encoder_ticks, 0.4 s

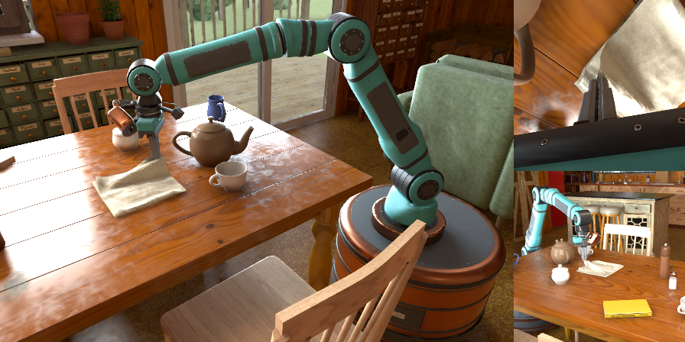R joints 8 29 74 0 77 12, 931 -120 827, 0 0 -100, 35 94 0, 1. Camera 979 909 1331, -29 -82 -49, -94 33 0
2137,2381,2887,2048,2922,2188,1

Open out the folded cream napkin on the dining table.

2097,2346,2877,2047,2968,2043,1
